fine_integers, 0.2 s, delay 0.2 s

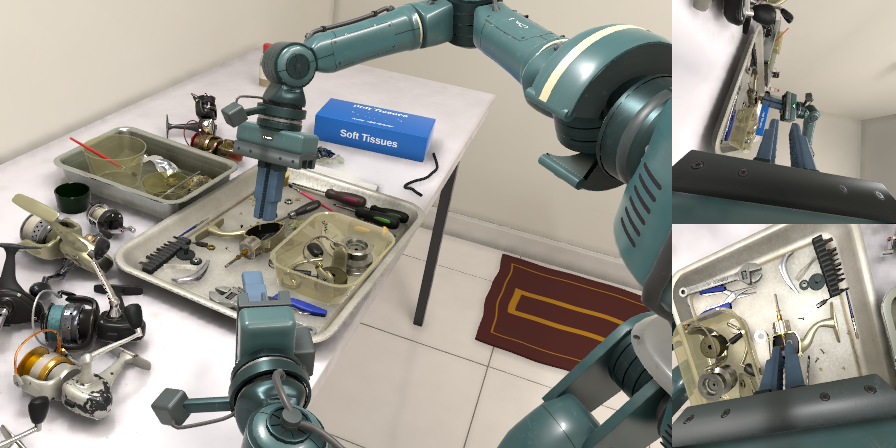R 353 -472 61, 20 26 -94, 60 -80 -10, 5. L 451 -218 120, -18 -98 0, 0 0 100, 16. Camera 620 299 530, -38 -77 -51, -92 39 10
35344,-47197,6093,-27794,-9029,-4033,501,45075,-21774,11991,15689,-1451,-1445,1641

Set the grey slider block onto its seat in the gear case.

34973,-47202,5160,-27771,-8941,-3939,6,45100,-21749,12011,15675,-1437,-1427,1641
